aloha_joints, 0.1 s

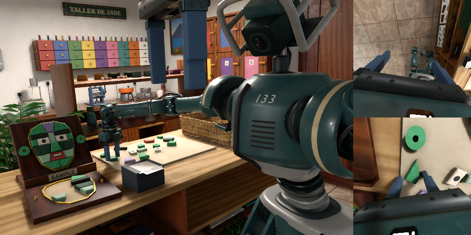R joints 55 78 -56 50 -96 86 21, 375 -692 33, -1 0 -100, -77 -63 0, 53. L joints -28 141 58 82 134 -109 37, 409 252 423, 0 0 -100, 0 -100 0, 110. Torso joints 377. Base. Camera 528 572 438, -35 -92 -19, -93 36 -5
[-0.481, 2.468, 1.017, 1.428, 2.333, -1.899, 0.647, 1.00, 0.968, 1.355, -0.973, 0.878, -1.671, 1.503, 0.375, 0.48, 0.377, 0.000, 0.000, 0.000]

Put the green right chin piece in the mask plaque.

[-0.481, 2.468, 1.016, 1.428, 2.333, -1.899, 0.646, 1.00, 0.971, 1.352, -0.973, 0.876, -1.673, 1.503, 0.376, 0.11, 0.377, 0.000, 0.000, 0.000]
